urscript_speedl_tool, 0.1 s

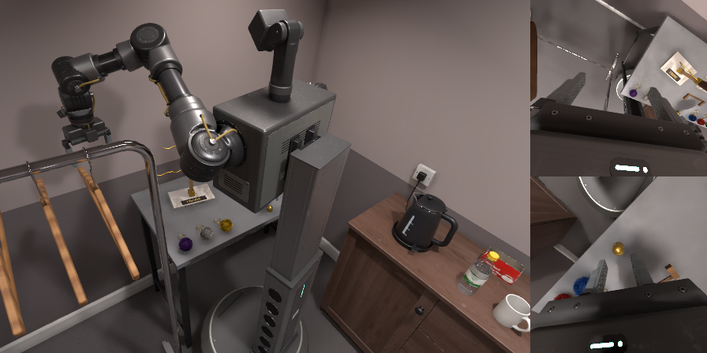R 126 956 1095, 0 100 0, -99 0 -15, 42. L -516 627 862, 0 100 0, 63 0 78, 110. Base. Camera 1038, 6 60 79, 99 -10 0

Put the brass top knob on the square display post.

speedl(in_tool([0.000, 0.001, 0.141, -0.02, 0.01, 0.00]), a=5) # right
rq_move(158) # right
speedl(in_tool([0.000, 0.000, 0.000, 0.00, 0.00, 0.00]), a=5) # left
rq_move(0) # left
set_base([0.000, 0.000, 0.00])
